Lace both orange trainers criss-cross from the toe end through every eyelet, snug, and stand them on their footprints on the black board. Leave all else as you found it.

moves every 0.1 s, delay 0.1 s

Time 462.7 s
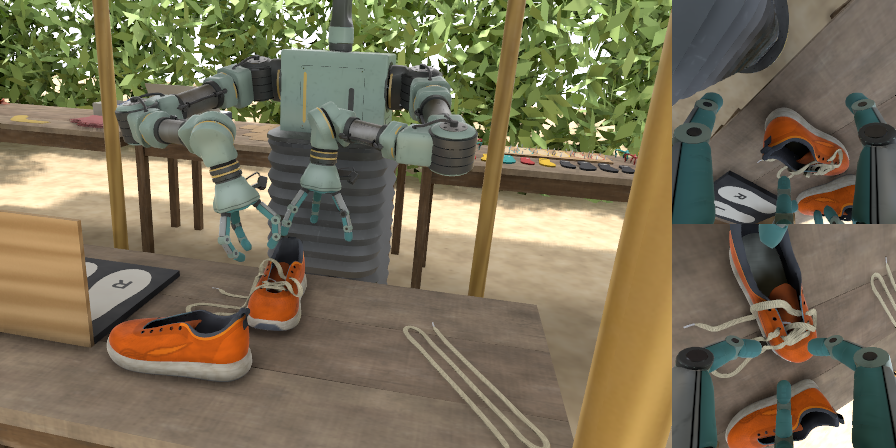C518 R461600511533594492543477413066t500460642i536521643m464521643e391546565 L492600548493600495590504456142t500582647i571459647m429459647e557545519

Rt500473503i525514502m475514502
Rt500474501i521512501m480512501
Ri516509499m484509499
Rt500492500i509505499
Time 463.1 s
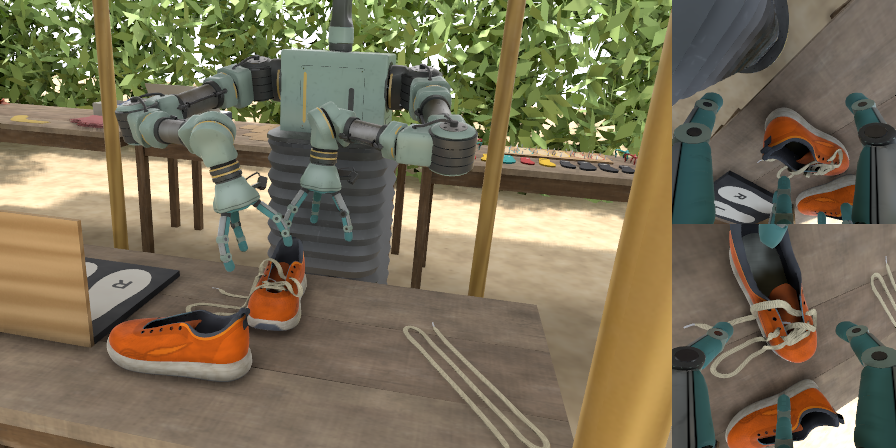C518 R461600511533594492543477413134t500425648i565538647m435537647e391546565 L492600548493600495590504456142t500582647i571459647m429459647e557545519

R496498505500498503500t500493499 L509499492501499501500
R488496513499495508500t500496499 L523499478501498503500
R482495522499492513500 L536499462502497504500
R481494528500491515500 L541499452502497505500
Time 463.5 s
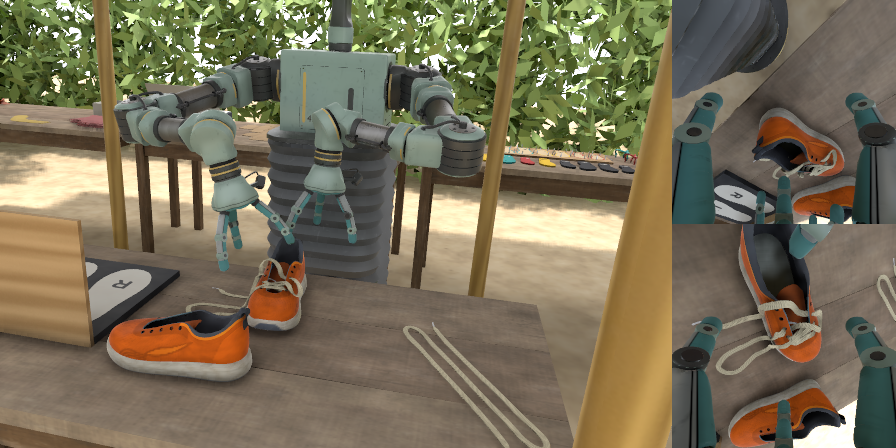C518 R458600513529595493547479414142t500418647i571541646m429541646e391545565 L495600544492600496590506457142t500582647i571459647m429459647e562546519

R487494532500490516500 L536499446502497506500e560513520
R495495535501490516500 L527500442502497506500e544513518
R505496535501490516500 L514500439502497506500e524512512
R515498532502490516500 L500500438502497505500e503509504
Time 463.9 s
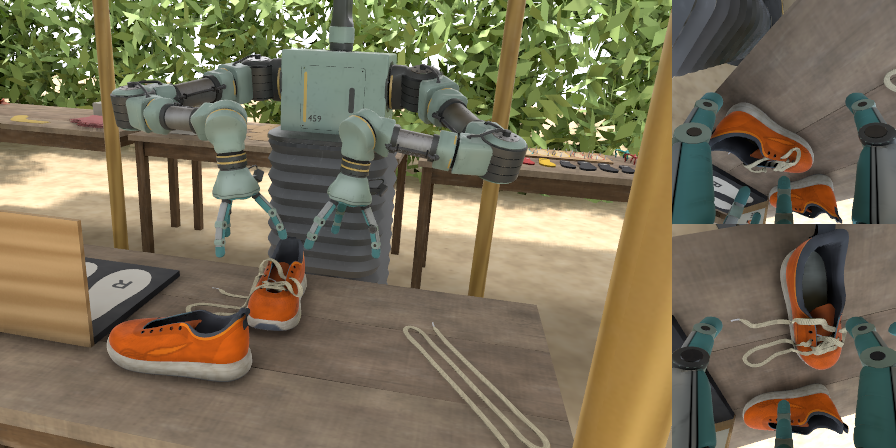C518 R454599523512599495559489420142t500418646i571541646m429541646e388539565 L506600525485599499591513461142t500582647i571459647m429459647e583550525

R524498527502490516500 L484500441502497505500e483508496
R530499522503490516500 L471499446502497505500e467508491
R534500519503490516500 L460500452502497506500
R536500517504490516500 L452499457502497506500
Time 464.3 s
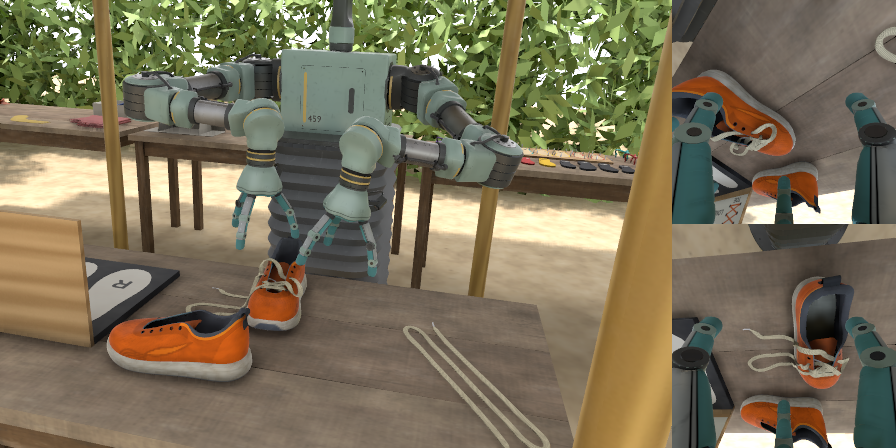C518 R462599532493600498569503428142t500418646i571541646m429541646e398532557 L500601505479598502591520465142t500582647i571459647m429459647e581552525

R537500515504491516500 L447499463502497506500
R537500514504491515500 L443499467502497505500
R530506511503492512500 L451505477501497504500
R518516507502495507500e533513491 L468514488e466504499
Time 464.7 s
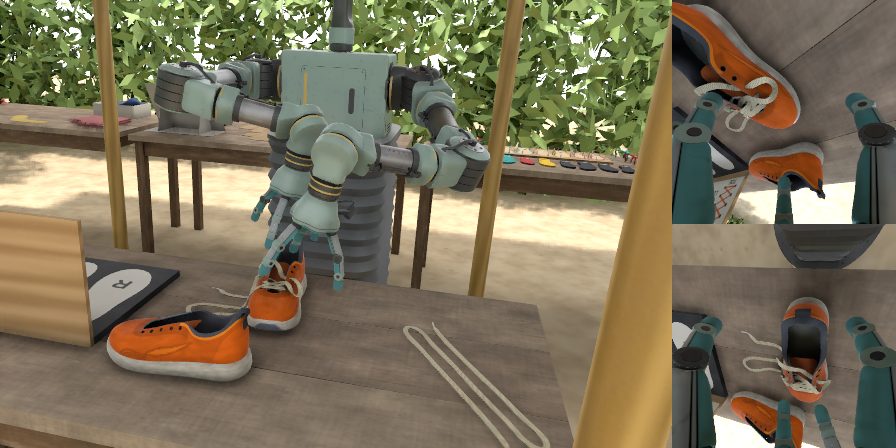C518 R474599536475597501574520436142t500418646i571541646m429541646e419525546 L483601492473596505591527469142t500582647i571459647m429459647e564554521

R505526503e512527498 L484524499e482517506
R499531501e502532501 L494530503
R498528500e499528502 L496527504
R498520500e499521502 L498520503
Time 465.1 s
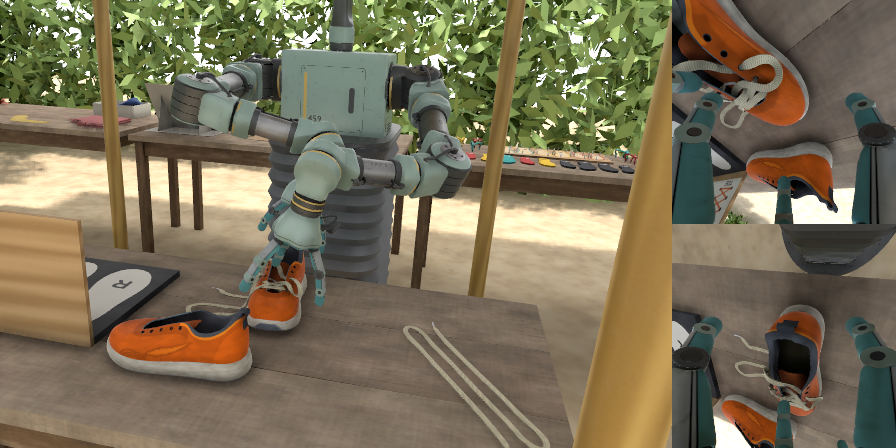C518 R476608537471596502575524439142t500418646i571541646m429541646e427530544 L477609491472596504591528470142t500582647i571459647m429459647e555557522

R498512501500500500500e499515502 L498511502
R499508501 L499508501
R499507502 L499507501
R499508501 L499508501
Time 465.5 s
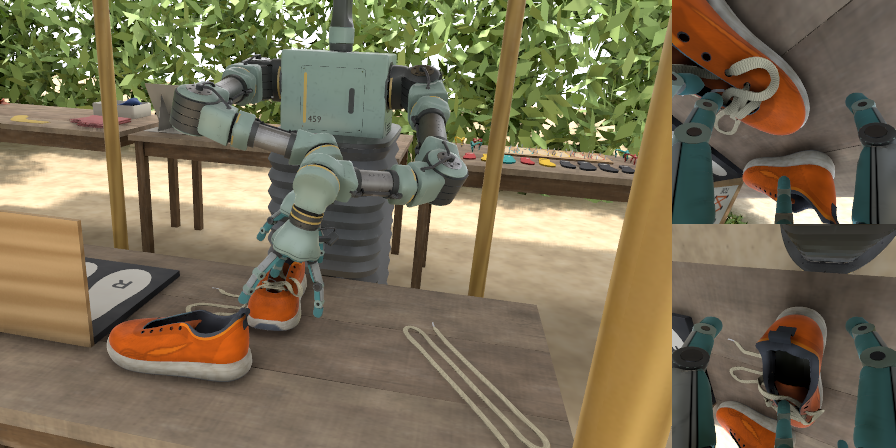C518 R476613537471596502575525439142t500418646i571541646m429541646e427536545 L476615491472596504591528470142t500582647i571459647m429459647e554561524

R498507501 L498507501
R498506501 L498506501
R498506501 L498505501
R498506502 L499505501
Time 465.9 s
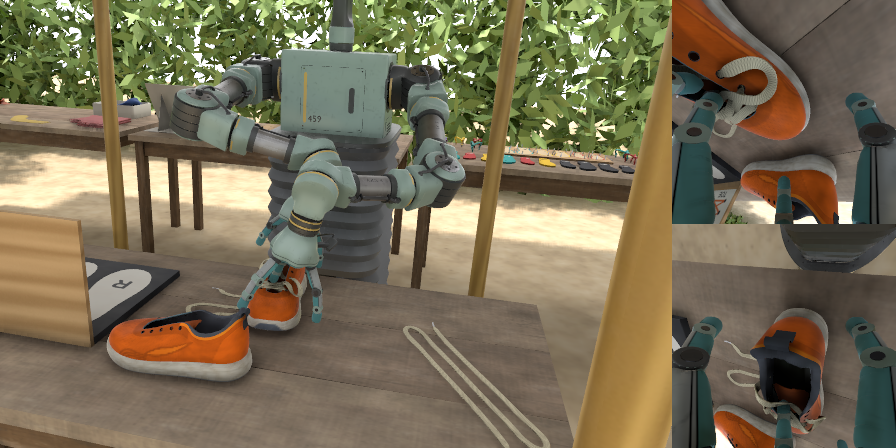C518 R475615537471596502575524439142t500418646i571541646m429541646e426538545 L476617491472596504591528470142t500582647i571459647m429459647e553563525

R498506502 L499505501
R498505501 L498505501
R498505501 L498505502
R498505501 L498505502
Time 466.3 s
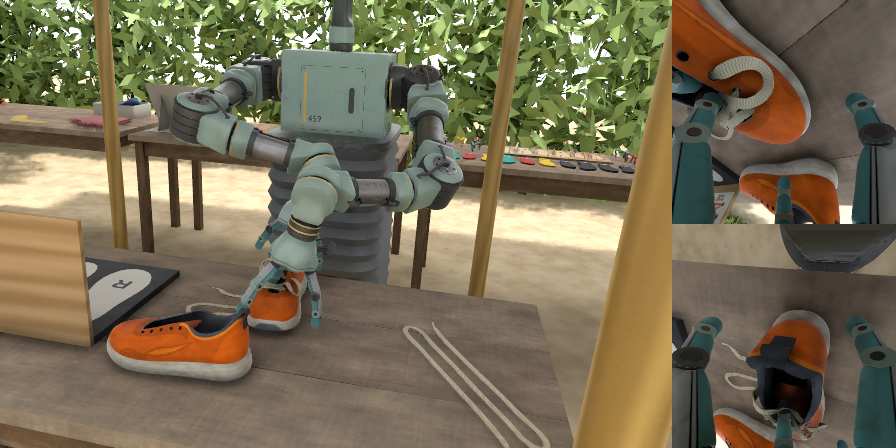C518 R475618537471596502575524439142t500418646i571541646m429541646e426540545 L475620491472596504591528470142t500582647i571459647m429459647e552564525

R498504501m500500501 L498504502
L499502501500500500500i500500499
hold
Li499500500
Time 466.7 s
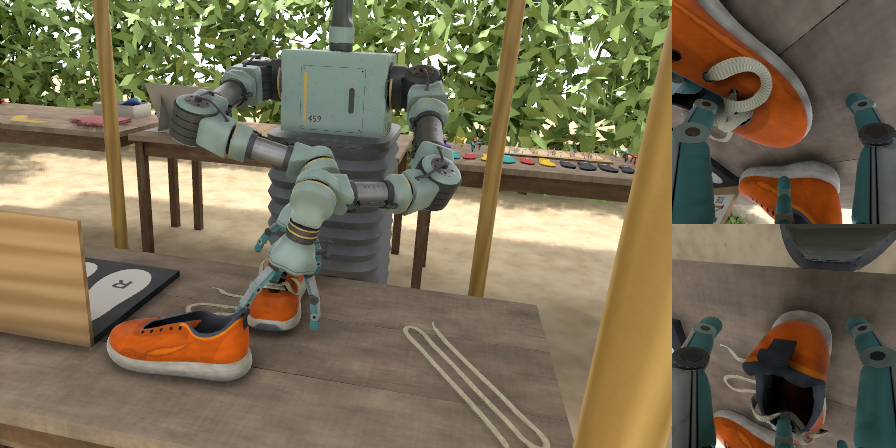C518 R475619537471596502575524439142t500418646i571541646m429541647e426541546 L475621491472596504591528470142t500582647i572459646m429459647e551565526

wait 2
R499500500m501500499 L499499503
R499500498 Li498500501
R498500497 L499499504
R498499496 L499499505
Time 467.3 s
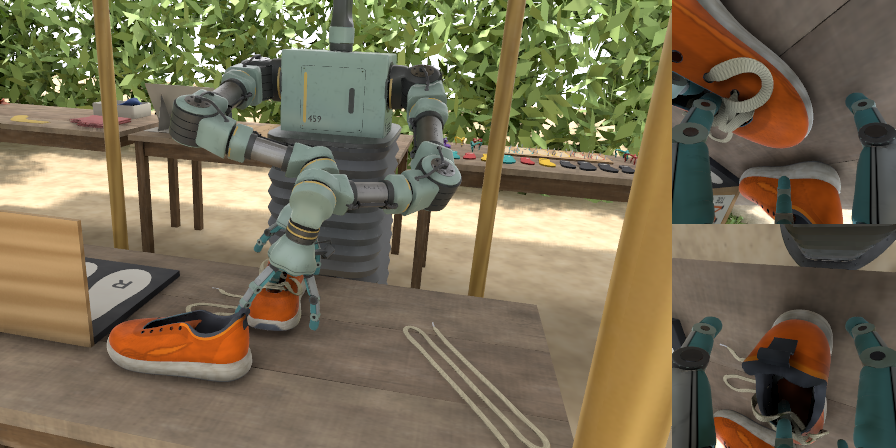C518 R474619537471596502575524439142t500418646i571541646m430541646e426542546 L475621491472596505591528470142t500582647i571459646m429459647e551565526

R498499496 L500499506
R499499496m499501500 L500499506i500501500
R500499497 L500499505
R500498498m498501500
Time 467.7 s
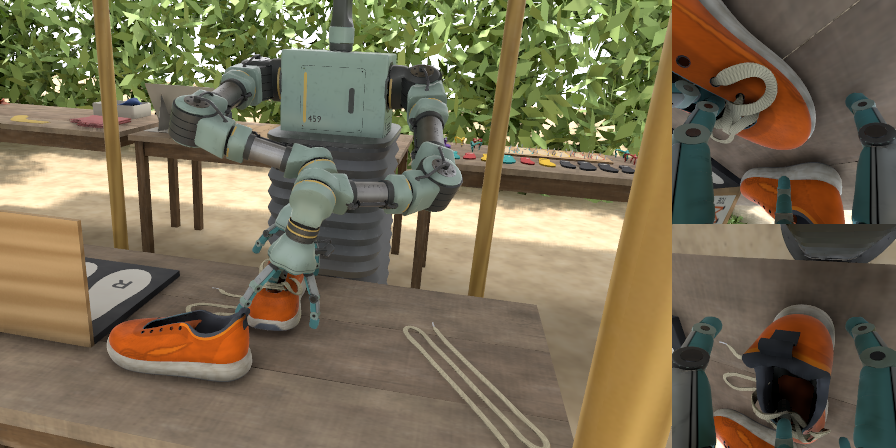C518 R474620535471596502575524439142t500418646i571541646m431540647e425542546 L475621492471596504591528470142t500582647i568459648m429459647e552565526

R500497500500500499500m496502499 L501497503i504500499
R500495500500500498500 L501495502499500498500i505500498
R501494501499500496500m495503498 L502494502499501497500i506500498
R502494501499500496500m494504497 L503494502499501495500i507500498
